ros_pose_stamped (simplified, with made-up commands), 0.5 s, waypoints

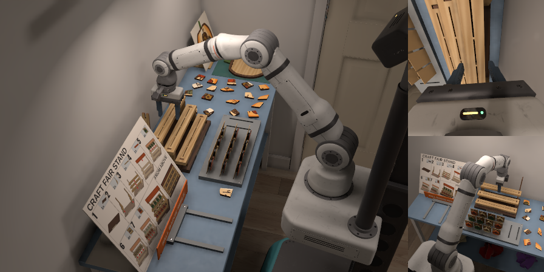R 686 -45 920, 0 -1 -100, 99 13 0, 58. Camera 1 1181 2010, 31 -69 -65, -92 -40 -1
pose: {position: {x: 0.6859, y: -0.0453, z: 0.9196}, orientation: {x: 0.660, y: 0.752, z: -0.004, w: 0.005}}
gripper: {position: 0.0576}

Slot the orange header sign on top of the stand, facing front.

pose: {position: {x: 0.6529, y: 0.0186, z: 0.9619}, orientation: {x: 0.660, y: 0.752, z: -0.003, w: 0.005}}
gripper: {position: 0.0247}
